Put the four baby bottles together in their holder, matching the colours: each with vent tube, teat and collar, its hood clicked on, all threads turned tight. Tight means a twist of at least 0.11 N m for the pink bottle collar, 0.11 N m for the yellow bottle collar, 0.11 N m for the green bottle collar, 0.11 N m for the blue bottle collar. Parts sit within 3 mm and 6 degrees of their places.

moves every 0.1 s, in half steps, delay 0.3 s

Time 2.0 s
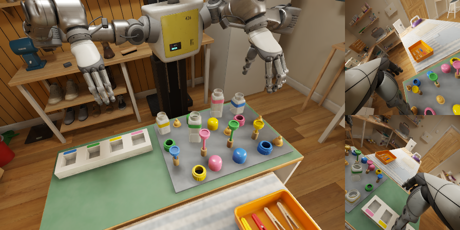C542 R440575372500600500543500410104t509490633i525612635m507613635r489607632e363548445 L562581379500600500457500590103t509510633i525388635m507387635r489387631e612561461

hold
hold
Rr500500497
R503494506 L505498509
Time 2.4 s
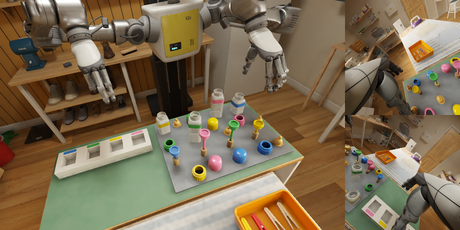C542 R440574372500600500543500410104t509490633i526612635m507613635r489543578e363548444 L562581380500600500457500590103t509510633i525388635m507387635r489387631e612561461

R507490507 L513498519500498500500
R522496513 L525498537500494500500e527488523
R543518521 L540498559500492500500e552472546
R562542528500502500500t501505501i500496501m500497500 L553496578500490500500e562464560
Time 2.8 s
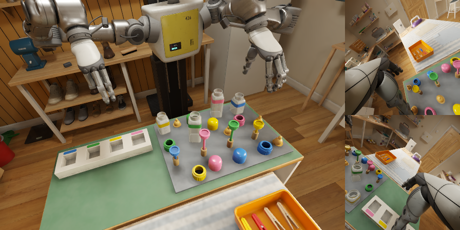C542 R441574372500600500543500410104t509490633i526612635m507613635r489543572e363547444 L563581381500600500456500590103t509510633i525388635m507387635r489387631e614561462

R573556535t501508501i500493501m500493500 L562498589500488500500e566456574
R575566536498502500500t502510500i500491500m500491500 L565498592500488500500e563466578
R575568536498502498500t502510500i500491499m500490500 L563498593502488502500e557484577
R577570534500502498500t502510500i500490499m500490500 L562498591502488502500e552468586
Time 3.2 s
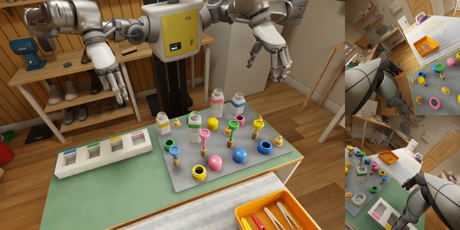C542 R451580376500600500543501409101t509493634i526609636m506611635r489543572e366538445 L571581393500600499451501587103t509510633i525388635m507387635r489387631e623556471

R577572534500502498500t501505500i500495500m500489500e613422457 L562500591502486500500e549466592
R571576533500502498500t501505500i500495500m500495500e599462441 L563498593502486500500e545478593
R562576530t500499500i500499500m501500500e576502432 L562500591502488500500
R545570522t500511500i500493500m500496500r500501498e552524437 L560498591502488500500
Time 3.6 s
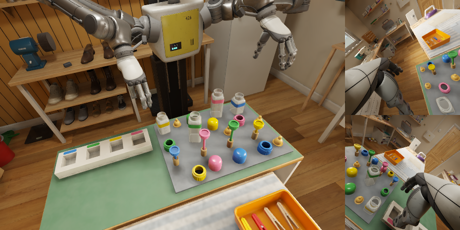C542 R467595383499600500541500409075t511506634i526596635m506598635r489543572e384509444 L585581413500600499443501582103t509510633i525388635m507387635r489387631e636550489

R524552513t500501500i500498500m500499500r500500499e526532454 L560498591502488500500
R507530507t500503500i500497500m500498500e507526473 L548496574502490500500
Rt500497500i500501500r500500501 L524496541502494500500
R498502500 L506498511
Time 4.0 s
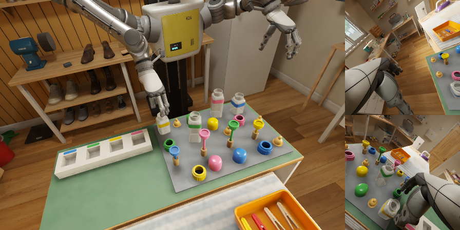C542 R479612388499600500540500408062t512513634i526591635m507592635r489544571e402508430 L600581434500600499434501576103t509510633i525388635m507387635r489387631e646546517

hold
hold
R498506502500502500500
R496516503500504498500
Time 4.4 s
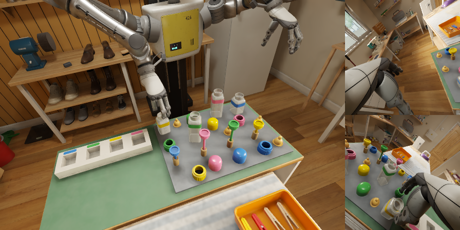C542 R479613388500600500540500408065t512510634i526591635m507592635r489544571e401510428 L603581439500600499432501574103t509510633i525388635m507387635r489387631e647545523

R496528501 L499498504
R496536499500502500500t500501500i500498500m500498500
R498542498t501505500i500494500m500495500
R498544502t501508500i500491500m500492500
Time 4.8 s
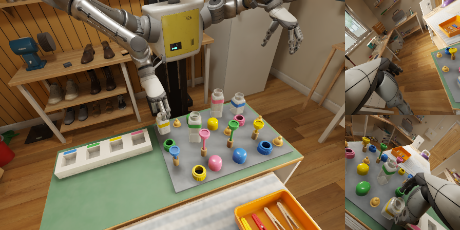C542 R479616388500600500539500408065t512510634i526591635m507592635r489544571e402511427 L603581439500600500432500574103t509510633i525388635m507387635r489387631e647545523

R498536502t502510500i500490500m500490500
R498524502t502510500i500495500m500490500
R498510502t500499500i500495500m500495500
Rt500503499i500498499m500499499
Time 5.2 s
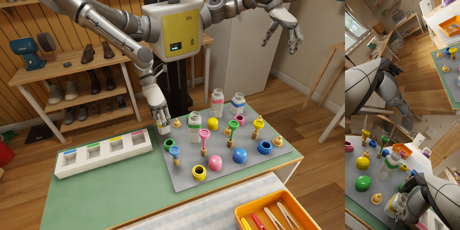C542 R478626387500600500538500408049t513518634i526582635m507584635r489544571e408514422 L603581439500600500432500574103t509510633i525388635m507387635r489387631e647545523

R499502504t501512498i499494499m500495498r500500497
Rt502522496i499492499m500492498
Rt501522496i499491499m500491498r500500497
R500496500t501522495i499489498m499489497r500500497
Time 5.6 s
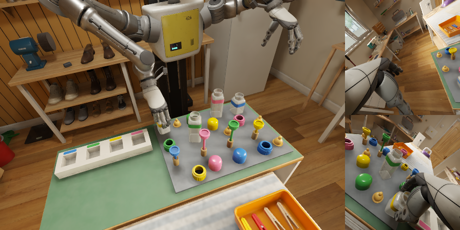C542 R478628387500600500538500408047t513518634i526580635m507581635r489544571e408515421 L603581439500600500433500574103t509510633i525388635m507387635r489387631e647545523

R498486500t501521496i499488498r500500497
R496470499t501521496r500500497
R481448494496502503500t501521496r500501497
R464432487492504503500t501521495i499489498r500501497e445486542
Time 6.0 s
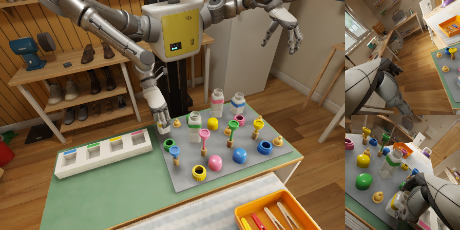C542 R478627387500600500538500408043t514521634i526580635m507580635r489544567e408515421 L603581439500600500432500574103t509510633i525388635m507387635r489387631e647545523

R440438474489504506500t501521495r500501497e423504546
R418456462489504506500t501521496r500501497
R408474458489504506500t501521496
R405486456487504508500t501521496r500501499
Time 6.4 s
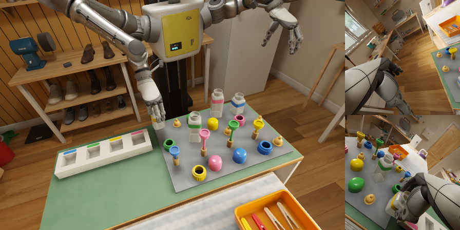C542 R471614384498600495536496407043t514520634i526579635m506580635r489545563e396512430 L603581439500600500433500574103t509510633i525388635m507387635r489387631e647545523

R405494456485506508500t501521496r500501499
R407500456487506508500t501521496
R412508457487504506500t501521496
R419512464489504506500t501521496
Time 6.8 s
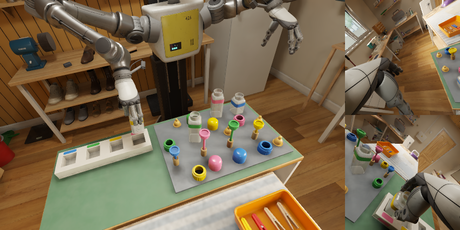C542 R453611375494599487534490407043t514520634i526579635m506580635r489546560e381520438 L603581439500600500433500574103t509510633i525388635m507387635r489387631e647545523

R443516477t501521496e472542518
R470516490t501521496e498500502
R492508497498500502500t500521496m500490498e507488495
R500500502t500521496
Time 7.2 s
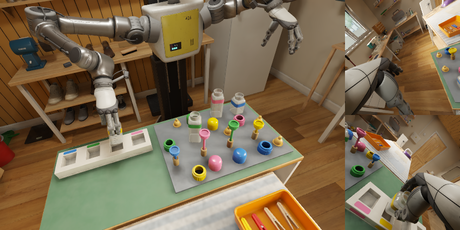C542 R434614365490597479532483407043t514520634i526579635m506580635r489546560e364540447 L603581439500600500432500574103t509510633i525388635m507387635r489387631e647545523

Rt500521495
Rt500521495
Rt500521495
Rt500521496
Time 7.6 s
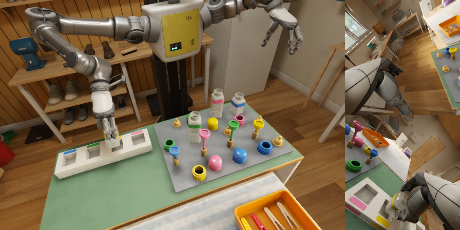C542 R433616364489597479532483407043t514520634i526579635m507580635r489546560e364539447 L603581439500600500432500574103t509510633i525388635m507387635r489387631e647545523

R501494504t500521496
Rt500521496
Rt500521495
R501496504t500521495
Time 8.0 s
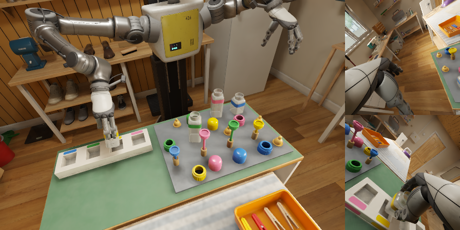C542 R433615364489597479532483407043t514520634i526579635m507580635r489546560e364539447 L603581439500600500433500574103t509510633i525388635m507387635r489387631e647545523

Rt500521495
Rt500521496
R500502502t500521496
R502512498500502500500t500521496
R504518501t500521496
R507516509t500521495
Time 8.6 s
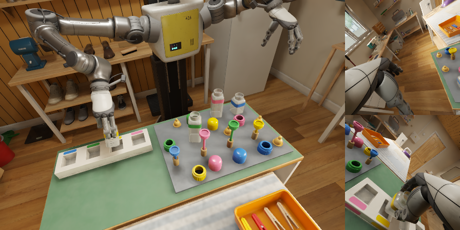C542 R433615364489597479532483407043t514520634i526579635m507580635r489546560e364539447 L603581439500600500432500574103t509510633i525388635m507387635r489387631e647545523

R508514515t500521495m500490497
R508512517t500521495
R503512510504500497500t500521496
R496514497515500492500t500521496
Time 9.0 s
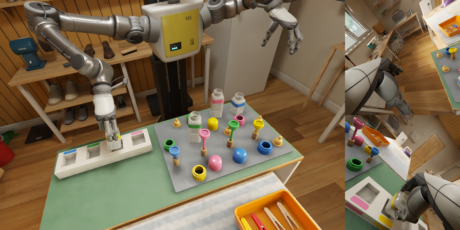C542 R434619365489597479531483406043t514520634i526579635m507580635r489546560e369533444 L603581439500600500432500574103t509510633i525388635m507387635r489387631e647545523

R488518487525500489500t500521496
R486520484528500486500t499520496
R488518483522500487500t499520496e535472475
R492514489513500490500t499520496e529480478
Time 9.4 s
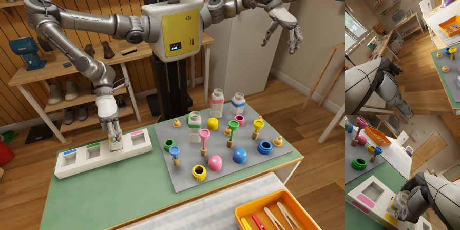C542 R434623365492599486530489405043t514521634i526580635m507580635r489546560e372529442 L603581439500600500432500574103t509510633i525388635m507387635r489387631e647545523

R496508497505500495500t499521496e518490485
Rt499521495e507498493
Rt499521495
Rt499521495
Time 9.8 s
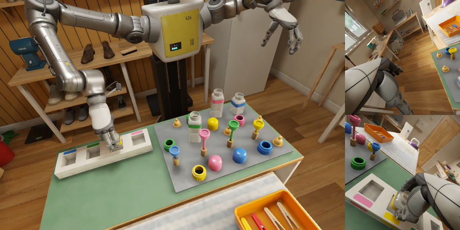C542 R432627362499600499530500405043t514520634i526579635m507580635r489546560e377525438 L603581439500600500433500574103t509510633i525388635m507387635r489387631e647545523

Rt499521495
Rt500511498i499495499m500495499
R500498502t500501500i500500501m500500501
Rt500499500i500501500m500501500
hold
Ri500501499m500501499
Rt500501500i500501500m500501500
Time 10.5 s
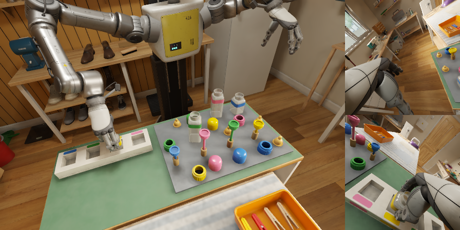C542 R432627362500600500530500405047t513518634i526581636m507581636r489546560e377526438 L603581439500600500432500574103t509510633i525388635m507387635r489387631e647545523

R501490504t499496500i500505500m500505500r500500501
R501478504t499493500i500508500m500508500r500498505
R499456504r500497507
R498432502t500497500m499503500r500497507
R501416504r500499506
R501412504t500501500
